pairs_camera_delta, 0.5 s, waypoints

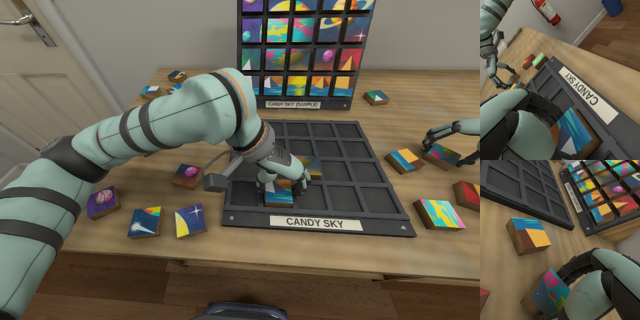R 457 -13 393, 3 61 79, -64 -60 48, 48, tips 13 8 105, 18 69 106, 4 68 106. L 75 58 335, 3 61 79, -100 -4 7, 49, tips 12 -7 105, 17 -69 105, 3 -69 105. Base. Head 4 32. Camera 333, -3 -61 -79

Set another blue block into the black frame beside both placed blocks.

R: position x=+0 y=+0 z=+1 rotation rx=-0.1 ry=+0.0 rz=+0.0 grip=-17 thumb thumb_x=+1 thumb_y=+18 thumb_z=-2 index index_x=+0 index_y=-11 index_z=-1 middle middle_x=+0 middle_y=-6 middle_z=-1 | L: position x=-1 y=-10 z=-13 grip=+2 thumb thumb_x=+0 thumb_y=+0 thumb_z=+0 index index_x=+0 index_y=-1 index_z=+0 middle middle_x=+0 middle_y=-1 middle_z=+0 | base forward=+0 left=+0 turn_left=+0.0 | head pan=-0.1 tilt=-0.1
